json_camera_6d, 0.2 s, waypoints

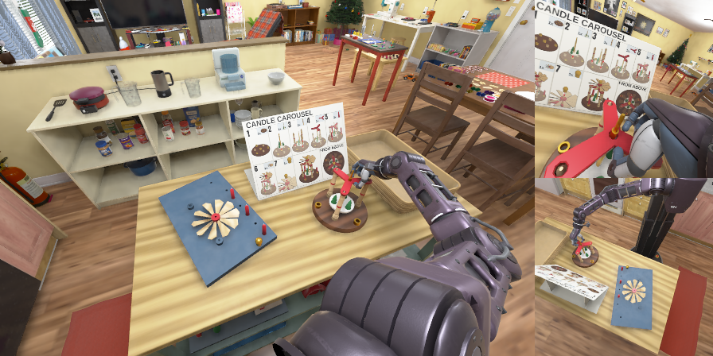R 294 8 753, -34 65 68, 4 -71 70, 18, tips 13 15 91, 15 53 93, 5 38 53, -8 36 47, -18 35 43. Base. Head -43 44. Camera 690, 0 -72 -70
{"arm": {"position": [0.294, 0.008, 0.753], "rotation": [-0.939, -0.269, -0.216, 0.043, -0.711, 0.702], "gripper": 0.018, "thumb": [0.013, 0.015, 0.091], "index": [0.015, 0.053, 0.093], "middle": [0.005, 0.038, 0.053], "ring": [-0.008, 0.036, 0.047], "little": [-0.018, 0.035, 0.043]}, "base": [0.000, 0.000, 0.000], "head": [-0.756, 0.769]}

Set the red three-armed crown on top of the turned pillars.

{"arm": {"position": [0.296, -0.002, 0.744], "rotation": [-0.947, -0.249, -0.204, 0.042, -0.723, 0.689], "gripper": 0.033, "thumb": [0.012, 0.003, 0.095], "index": [0.013, 0.070, 0.092], "middle": [0.005, 0.037, 0.057], "ring": [-0.008, 0.036, 0.050], "little": [-0.018, 0.034, 0.044]}, "base": [0.000, 0.000, 0.000], "head": [-0.756, 0.769]}
